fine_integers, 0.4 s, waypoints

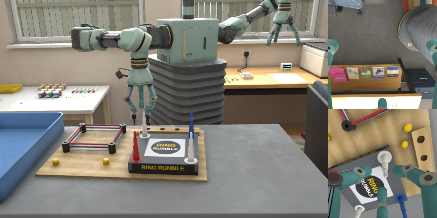R 405 -415 167, 0 -1 -100, -10 100 -1, 39, tips 0 -28 146, 24 14 147, -24 14 146. L 299 394 328, 0 -1 -100, 0 -100 1, 142, tips 0 82 147, 71 -41 147, -71 -41 147. Base. Camera 1346 -809 528, -83 43 -34, 47 88 -2
40452,-41451,16693,-1561,31364,-84,3949,0,-2817,14646,2373,1374,14671,-2405,1363,14644,29933,39445,32792,31362,-18,-13,14210,0,8200,14657,7109,-4107,14653,-7109,-4105,14653,0,0,0

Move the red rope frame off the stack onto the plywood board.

40269,-43147,17845,-8684,30206,-8,4317,0,-2963,14643,2556,1502,14673,-2607,1448,14646,29958,39435,32762,31356,-35,-44,14210,0,8201,14656,7108,-4107,14653,-7110,-4105,14652,-3,-8,1
